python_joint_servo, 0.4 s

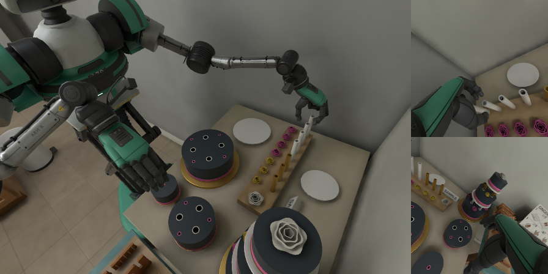R joints 59 45 -51 126 42 -97 60, 462 -122 277, 0 0 -100, 100 0 0, 96, tips 15 -12 123, 21 106 124, 4 106 125, -13 107 122, -28 104 102. L joints 59 25 -17 50 20 -65 13, 696 387 165, -1 1 -100, -96 -28 1, 36, tips 15 -22 124, 24 -72 126, 6 -73 125, -10 -40 66, -21 -39 60. Torso joints 282. Base. Camera 796 -237 678, -49 50 -71, 78 62 -11
right.servo_j([1.034, 0.788, -0.889, 2.206, 0.725, -1.700, 1.053])
right.gripper.move(0.096)
right.move_thumb(0.015, -0.012, 0.123)
right.move_index(0.021, 0.106, 0.124)
right.move_middle(0.004, 0.106, 0.125)
right.move_ring(-0.013, 0.107, 0.122)
right.move_little(-0.028, 0.104, 0.102)
left.servo_j([1.023, 0.431, -0.299, 0.868, 0.358, -1.135, 0.229])
left.gripper.move(0.036)
left.move_thumb(0.015, -0.022, 0.124)
left.move_index(0.024, -0.072, 0.126)
left.move_middle(0.006, -0.073, 0.125)
left.move_ring(-0.010, -0.040, 0.066)
left.move_little(-0.021, -0.039, 0.060)
torso.move(0.282)
base.move(0.000, 0.000, 0.000)

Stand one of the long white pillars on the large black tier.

left.servo_j([1.050, 0.400, -0.303, 0.738, 0.362, -1.035, 0.193])
left.gripper.move(0.023)
left.move_thumb(0.015, -0.028, 0.124)
left.move_index(0.024, -0.064, 0.126)
left.move_middle(0.006, -0.066, 0.125)
